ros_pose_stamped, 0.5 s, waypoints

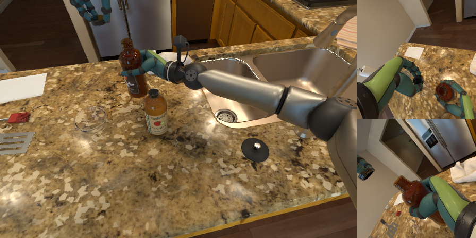R 630 145 168, -14 98 -14, 99 15 0, 45, tips 14 12 123, 20 72 125, 3 73 125, -13 77 121, -28 83 109. L 620 177 320, 0 -1 -100, -39 -92 1, 26, tips 15 -24 124, 25 -63 125, 7 -67 125, -10 -43 56, -22 -42 51. Head -2 50. Camera 127 -2 517, 64 -2 -77, -3 -100 0
right_pose: {position: {x: 0.6296, y: 0.1451, z: 0.1685}, orientation: {x: -0.494, y: -0.572, z: -0.427, w: 0.496}}
right_gripper: {position: 0.0451}
right_thumb: {thumb_x: 0.0139, thumb_y: 0.0123, thumb_z: 0.1231}
right_index: {index_x: 0.0197, index_y: 0.0724, index_z: 0.1245}
right_middle: {middle_x: 0.0034, middle_y: 0.0725, middle_z: 0.1248}
right_ring: {ring_x: -0.0127, ring_y: 0.0767, ring_z: 0.1215}
right_little: {little_x: -0.0278, little_y: 0.0830, little_z: 0.1088}
left_pose: {position: {x: 0.6196, y: 0.1769, z: 0.3201}, orientation: {x: 0.980, y: -0.197, z: 0.002, w: 0.005}}
left_gripper: {position: 0.0261}
left_thumb: {thumb_x: 0.0152, thumb_y: -0.0242, thumb_z: 0.1242}
left_index: {index_x: 0.0246, index_y: -0.0634, index_z: 0.1254}
left_middle: {middle_x: 0.0067, middle_y: -0.0673, middle_z: 0.1252}
left_ring: {ring_x: -0.0100, ring_y: -0.0428, ring_z: 0.0561}
left_little: {little_x: -0.0220, little_y: -0.0419, little_z: 0.0511}
head: {pan: -0.031, tilt: 0.880}

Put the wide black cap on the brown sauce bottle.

right_pose: {position: {x: 0.6202, y: 0.1346, z: 0.1682}, orientation: {x: -0.499, y: -0.574, z: -0.428, w: 0.489}}
right_gripper: {position: 0.0305}
right_thumb: {thumb_x: 0.0169, thumb_y: 0.0453, thumb_z: 0.1171}
right_index: {index_x: 0.0199, index_y: 0.0518, index_z: 0.1198}
right_middle: {middle_x: 0.0042, middle_y: 0.0625, middle_z: 0.1218}
right_ring: {ring_x: -0.0117, ring_y: 0.0705, ring_z: 0.1204}
right_little: {little_x: -0.0276, little_y: 0.0791, little_z: 0.1098}
left_pose: {position: {x: 0.6182, y: 0.1266, z: 0.3240}, orientation: {x: 0.998, y: -0.069, z: 0.003, w: 0.004}}
left_gripper: {position: 0.0115}
left_thumb: {thumb_x: 0.0202, thumb_y: -0.0602, thumb_z: 0.1102}
left_index: {index_x: 0.0207, index_y: -0.0461, index_z: 0.1182}
left_middle: {middle_x: 0.0052, middle_y: -0.0491, middle_z: 0.1172}
left_ring: {ring_x: -0.0101, ring_y: -0.0430, ring_z: 0.0559}
left_little: {little_x: -0.0216, little_y: -0.0419, little_z: 0.0513}
